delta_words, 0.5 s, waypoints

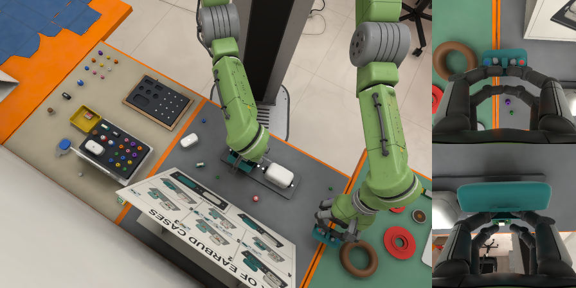R 102 815 288, 13 96 23, -85 -1 53, 20, tips 18 -18 147, 18 18 146, -18 18 146, -18 -17 146. L 307 789 57, -17 95 -26, -85 0 53, 4, tips 19 10 131, 18 -10 131, -18 -6 130, -18 6 130. Base. Camera 853, 0 94 35, 100 0 0

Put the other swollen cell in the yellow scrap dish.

R left 1 down 7 away 1 tipright 1 close 7t500509499i500501501m500493500r500507500 L down 1 near 1 tipaway 0 close 4t500496498i503506496m500504498r500496497
